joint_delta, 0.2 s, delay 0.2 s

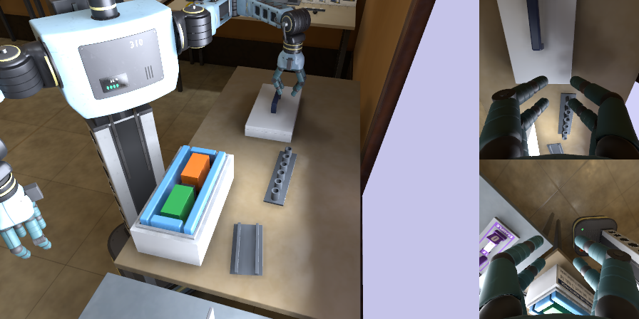R joints 80 88 -77 127 91 -92 -137, 363 -338 189, 0 0 -100, -100 6 0, 41, tips 19 -29 131, 19 29 131, -19 29 131, -19 -29 131. L joints 90 128 -88 131 -89 91 41, 231 483 185, 1 -1 -100, 78 62 0, 29, tips 18 22 131, 19 -23 131, -19 -23 131, -19 22 131. Torso joints 709. Base. Camera 913 -236 735, -60 45 -66, 60 80 0

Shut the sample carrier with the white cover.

R501500501500500499500500i500500500m500500500r500500500 L496617476456482483340501t500500500i500500500m500500500r500500500 B500500500
